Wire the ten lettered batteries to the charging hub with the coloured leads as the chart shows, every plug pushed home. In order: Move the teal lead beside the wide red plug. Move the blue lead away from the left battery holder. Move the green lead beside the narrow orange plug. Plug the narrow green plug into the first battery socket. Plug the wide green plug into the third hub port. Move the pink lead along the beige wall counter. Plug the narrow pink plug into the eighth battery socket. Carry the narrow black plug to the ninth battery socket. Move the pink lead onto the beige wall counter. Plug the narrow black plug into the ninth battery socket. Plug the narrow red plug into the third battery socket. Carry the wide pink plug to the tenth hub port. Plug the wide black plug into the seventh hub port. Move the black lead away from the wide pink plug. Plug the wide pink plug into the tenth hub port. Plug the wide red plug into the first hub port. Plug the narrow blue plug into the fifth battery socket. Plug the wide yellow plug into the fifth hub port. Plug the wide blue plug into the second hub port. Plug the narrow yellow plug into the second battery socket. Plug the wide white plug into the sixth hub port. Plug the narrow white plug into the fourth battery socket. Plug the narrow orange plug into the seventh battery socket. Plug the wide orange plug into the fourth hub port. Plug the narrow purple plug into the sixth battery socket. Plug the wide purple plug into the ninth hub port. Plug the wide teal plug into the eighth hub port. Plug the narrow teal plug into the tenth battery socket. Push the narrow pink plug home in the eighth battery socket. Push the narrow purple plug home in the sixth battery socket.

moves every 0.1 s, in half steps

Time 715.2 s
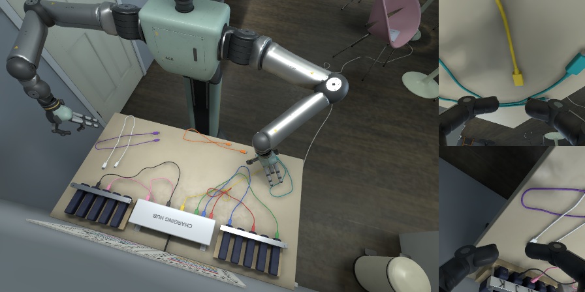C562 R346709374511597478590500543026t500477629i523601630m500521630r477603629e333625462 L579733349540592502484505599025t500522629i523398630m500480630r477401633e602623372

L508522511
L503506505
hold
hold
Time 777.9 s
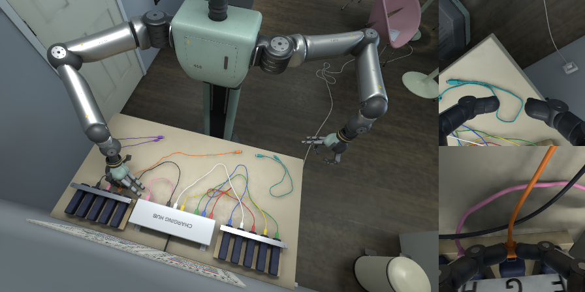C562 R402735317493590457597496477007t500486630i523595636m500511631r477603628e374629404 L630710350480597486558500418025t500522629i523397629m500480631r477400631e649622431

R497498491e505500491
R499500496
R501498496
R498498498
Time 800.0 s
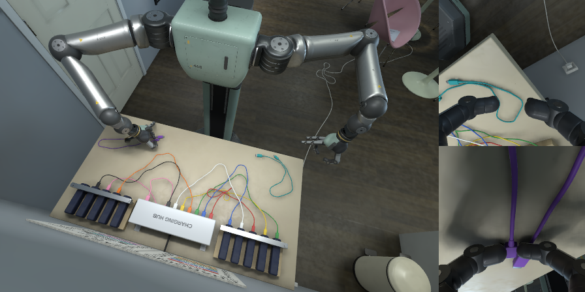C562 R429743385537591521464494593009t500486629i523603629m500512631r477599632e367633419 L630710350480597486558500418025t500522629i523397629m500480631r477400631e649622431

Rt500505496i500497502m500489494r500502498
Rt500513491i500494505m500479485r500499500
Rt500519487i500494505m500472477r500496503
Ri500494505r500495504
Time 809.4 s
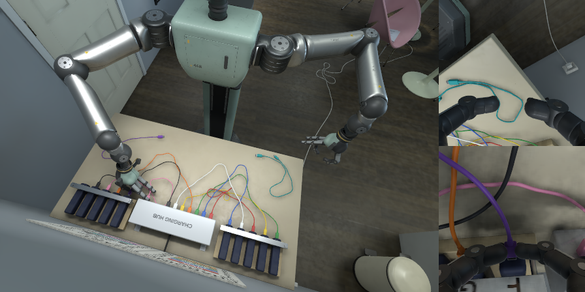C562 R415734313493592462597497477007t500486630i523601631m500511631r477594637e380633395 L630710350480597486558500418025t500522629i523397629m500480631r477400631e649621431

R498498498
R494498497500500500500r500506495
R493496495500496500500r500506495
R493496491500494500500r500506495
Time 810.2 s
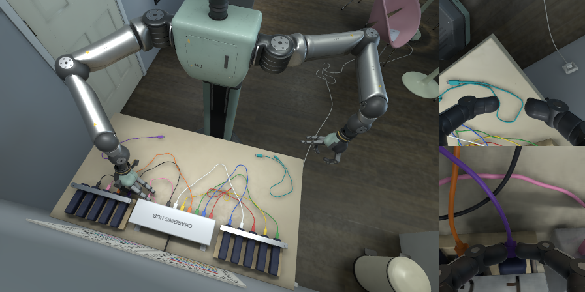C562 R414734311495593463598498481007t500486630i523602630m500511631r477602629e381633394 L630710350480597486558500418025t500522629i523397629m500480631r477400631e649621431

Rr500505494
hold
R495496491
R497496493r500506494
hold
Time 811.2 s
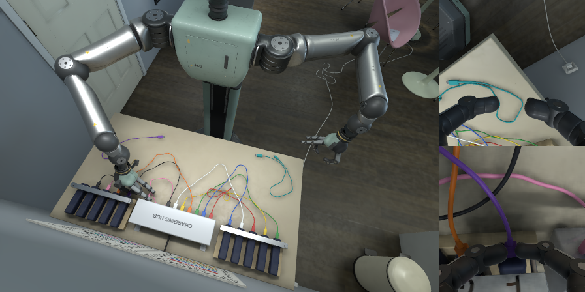C562 R414734311494592462598498480007t500486630i523602630m500511631r477606626e380634394 L630710350480597486558500418025t500522629i523397629m500480631r477400631e649621431

R498496498t500499500m500499500r500502498
Rm500501500
R498494500t500499500r500502498
R498482500t500499500m500501500
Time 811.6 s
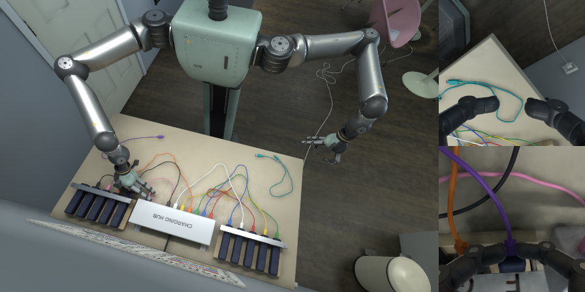C562 R414734311494592462598498480009t500485630i523602630m500512631r477607625e380633394 L630710350480597486558500418025t500522629i523397629m500480631r477400631e649621431

R498468502t500496500m500503500r500500501
R499452506t500494500m500507500r500499501
R500444512t500493499m500509499r500498503
R503442523500496500500m500507499r500497503
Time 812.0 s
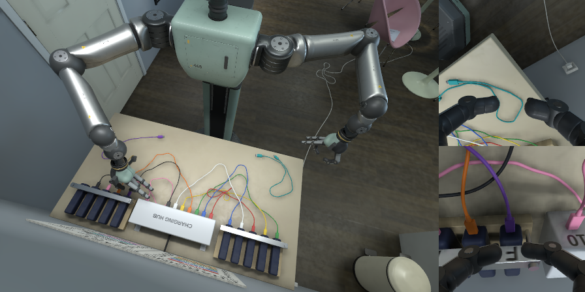C562 R414723312494592462598498480021t500480629i523602630m500518631r477607625e379629396 L630710350480597486558500418025t500522629i523397629m500480631r477400631e649621431

R506450537500486500500i500501499e479472529
R513476571500462498500m500501500r500497503e463482559
R520502604500438498500r500501499e450496587
R521510611498426498500r500502498
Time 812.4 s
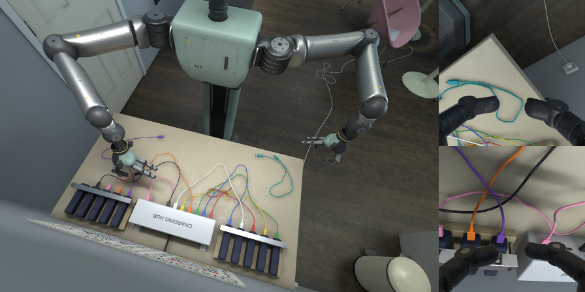C562 R418719329508592462599497515025t500478628i523603629m500520631r477602630e371626410 L630710350480597486558500418025t500522629i523397629m500480631r477400631e649622431

R519506600498422498500r500501499
R517508590500422498500r500501499
R517506584500422498500
R519506584501422496500
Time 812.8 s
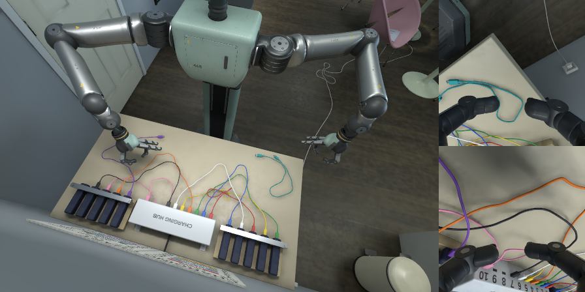C562 R423721349529591472574497567025t500477629i523603629m500520631r477602630e365627426 L630710350480597486558500418025t500522629i523397629m500480631r477400631e649621431

R517504586501420496500e493492531
R517506588502420498500 Le500498498
R519508588502422498500
R520516592502424498500
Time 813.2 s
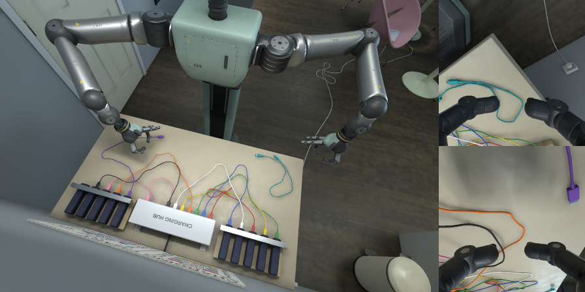C562 R427722368541591495524495597025t500477629i523603629m500520631r477602630e364626431 L630710350480597486558500418025t500522629i523397629m500480631r477400631e649621431

R522520596502424498500
R522532596502436498500
R519542588502452500500e504508490
R513544561500474500500e499512492
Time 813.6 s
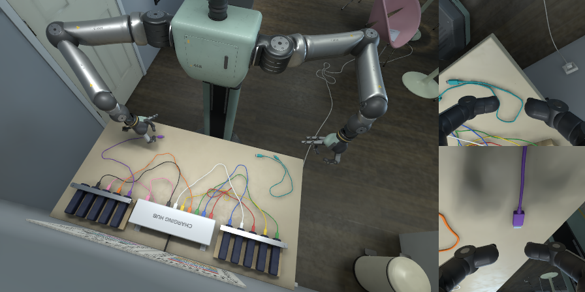C562 R432730388540591514481494598025t500477629i523603629m500520631r477602630e364628430 L630710350480597486558500418025t500522629i523397629m500480631r477400631e649621431

R507538533e501510496
R502524516e500508498
hold
hold
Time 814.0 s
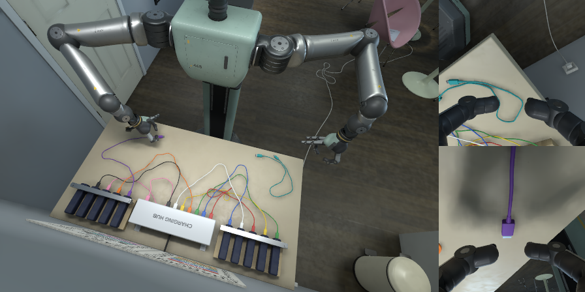C562 R433734391540591514479494598025t500477629i523603629m500520631r477602630e364629430 L630710350480597486558500418025t500522629i523397629m500480631r477400631e649622431

hold
R500510502500502500500
R500524502502504500500
R500532502
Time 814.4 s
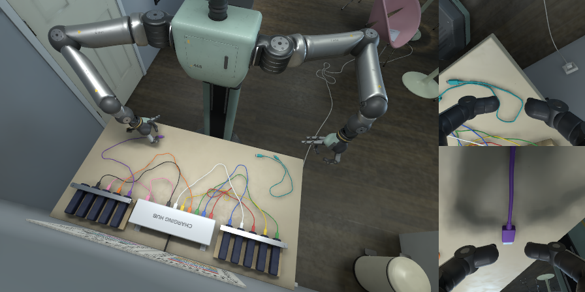C562 R433738391540590514481493598025t500477629i523603629m500520631r477602630e364631429 L630710350480597486558500418025t500522629i523397629m500480631r477400631e649622431

R500532502500502500500
R500524502e502522498
R500514502e499516506
Re499508504
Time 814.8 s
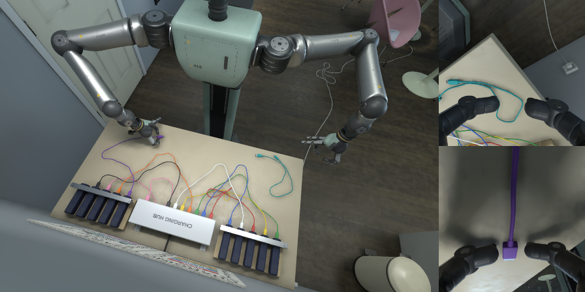C562 R433743391540590514482493598025t500477629i523603629m500520631r477602630e365634428 L630710350480597486558500418025t500522629i523397629m500480631r477400631e649622431

hold
hold
hold
R502500502t500502500m500498500r500501499
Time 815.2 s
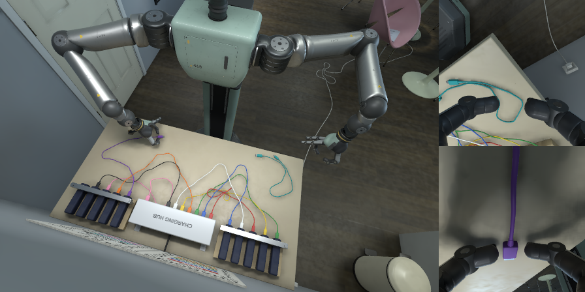C562 R433743391540590514482493598025t500477629i523603629m500520631r477602630e365635428 L630710350480597486558500418025t500522629i523397629m500480631r477400631e649622431

R504500503t500505500m500495500
hold
Rt500504500m500495500
Rt500503500m500495500
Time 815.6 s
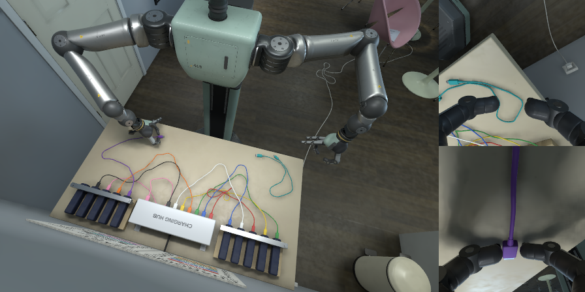C562 R434743391540590514482493598016t500482629i523603629m500515631r477601631e365635428 L630710350480597486558500418025t500522629i523397629m500480631r477400631e649622431

Rt500503500m500495500
Rt500503500m500495500
Rt500499500m500499500
Rt500505496i500497503m500489493r500500499
Rt500512492i500494505m500480486r500497502
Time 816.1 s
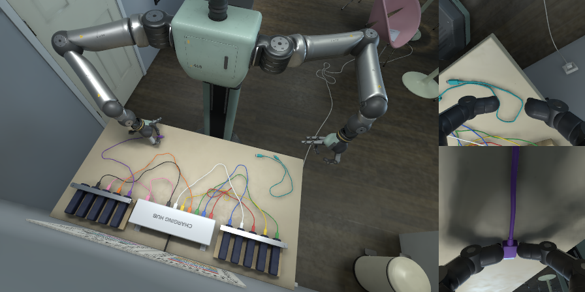C562 R434743391540590514482493598012t500483629i523603629m500512631r477600631e365635428 L630710350480597486558500418025t500522629i523397629m500480631r477400631e649622431

Rt500517488m500474479r500494505
Rt500517489i500494505m500475481r500494505
Rt500519488i500494505m500474481r500495503
Ri500494505r500496503
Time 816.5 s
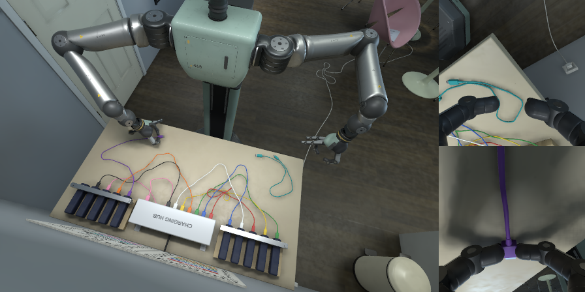C562 R434743391540590514482493598010t500483629i523598633m500511630r477592638e365635428 L630710350480597486558500418025t500522629i523397629m500480631r477400631e649622431

Ri500494505
Ri500492506r500495503
R500498502i500492506m500473480r500498501
R500496500
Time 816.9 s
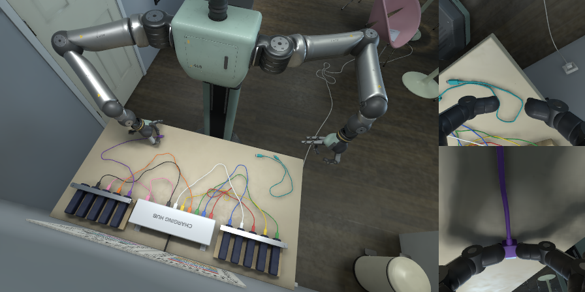C562 R433742391540590514482493598010t500484629i523595636m500511631r477587641e365635428 L630710350480597486558500418025t500522629i523397629m500480631r477400631e649622431

R500496500r500498501
R500496502r500496502
hold
R500498502t500518487r500496502
Rr500496502
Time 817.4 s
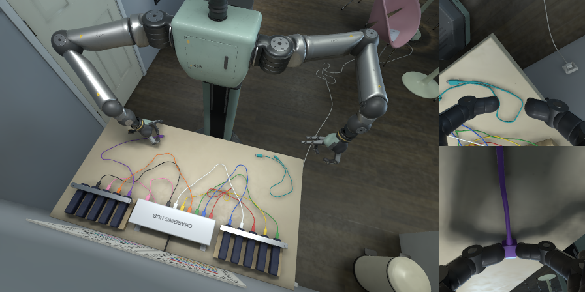C562 R433741391540590514482493598010t500484629i523592638m500511631r477583643e365634428 L630710350480597486558500418025t500522629i523397629m500480631r477400631e649622431

hold
hold
Ri500510492r500514491
Ri500513489r500517489
Ri500513489r500517489
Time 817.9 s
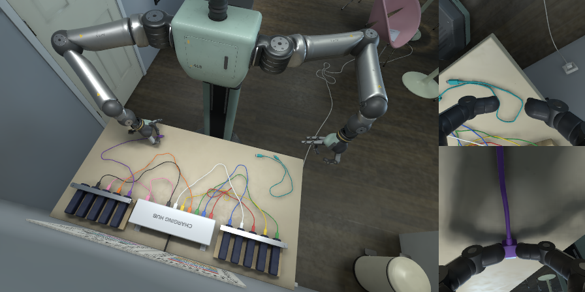C562 R434741391540590514482493598010t500484629i523600632m500511631r477594636e365634428 L630710350480597486558500418025t500522629i523397629m500480631r477400631e649622431

Ri500506494r500513490
Ri500500499
Ri500498502
Ri500495505
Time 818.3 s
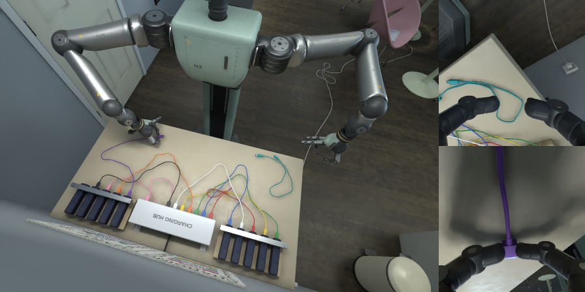C562 R434742391540590514482493598010t500484629i523602629m500511631r477603629e365634429 L630710350480597486558500418025t500522629i523397629m500480631r477400631e649622431

hold
hold
R501472492500512500500
R503448480500526500500
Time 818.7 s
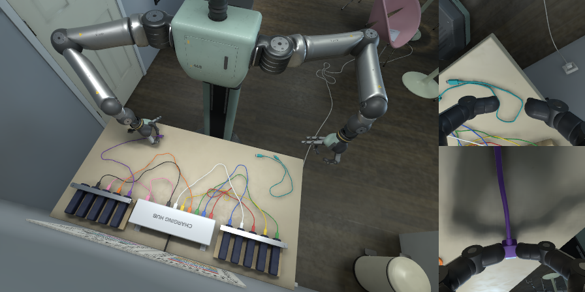C562 R434738389541591511488493599010t500484629i523598634m500511631r477603629e364634430 L630710350480597486558500418025t500522629i523397629m500480631r477400631e649622431

R517448468500542500500
R531460456498552500500
R539468445498560500500
R544470440500566498500e503498482
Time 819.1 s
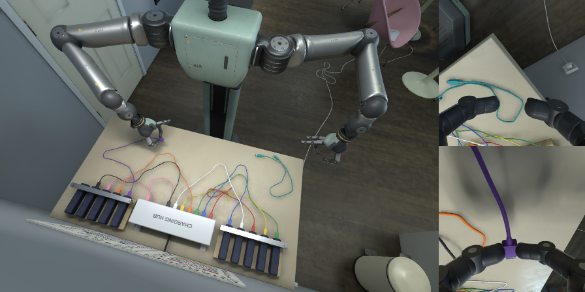C562 R441729378542591494528494596010t500484629i523598634m500511631r477603628e364632433 L630710350480597486558500418025t500522629i523397629m500480631r477400631e649622431

R545472434500570498500e508494463
R541474429498570500500
R536478427498570500500
R530482422498570500500
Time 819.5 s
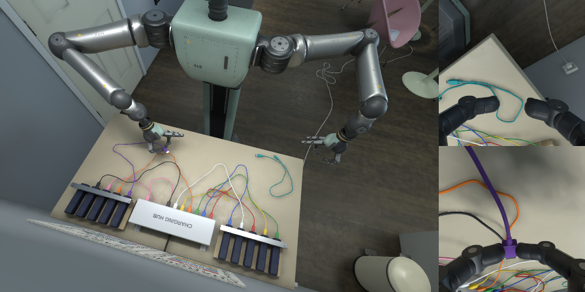C562 R449724361533591473573494568010t500484629i523598634m500511631r477603628e366632422 L630710350480597486558500418025t500522629i523397629m500480631r477400631e649622431

R523486417498568500500
R518488412498568498500
R508492408500564498500e548492410
R498496407500560500500e554490413
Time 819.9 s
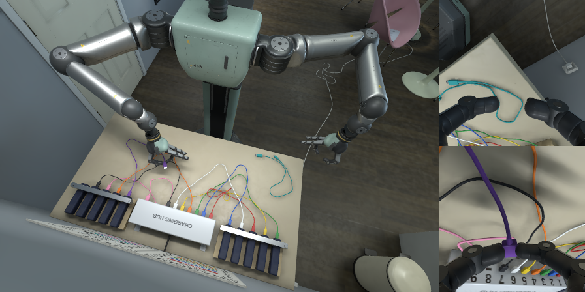C562 R451722340517590461597493525010t500484629i523598634m500511631r477603628e375632403 L630710350480597486558500418025t500522629i523397629m500480631r477400631e649622431

R490498407498554502500e552496425
R485500415498546500500e547500443
R482506430500534500500
R484518447500520500500
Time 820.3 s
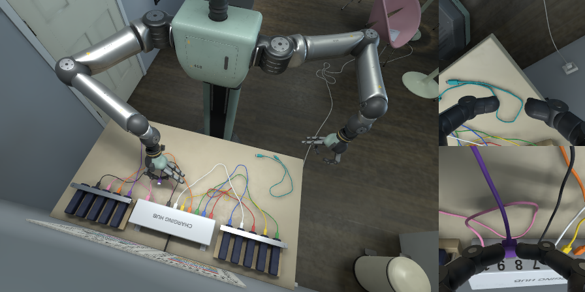C562 R448724323504591458600494495010t500484629i523598634m500511631r477603628e384631389 L630710350480597486558500418025t500522629i523397629m500480631r477400631e649622431

R484534445498522500500
R483546441498526500500
R487542451500520502500
R492530470500510502500
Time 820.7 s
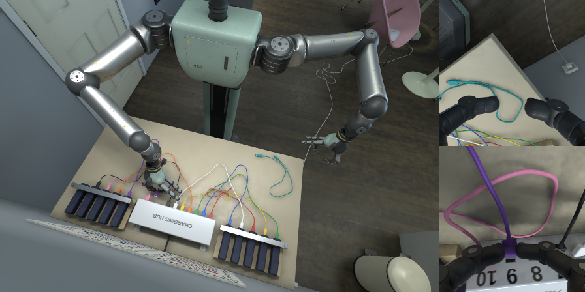C562 R445733311497591458598494479010t500484629i523598634m500511631r477603628e391637383 L630710349480597486558500418025t500522629i523397629m500480631r477400631e649622431

R496512489
hold
R497498504
hold
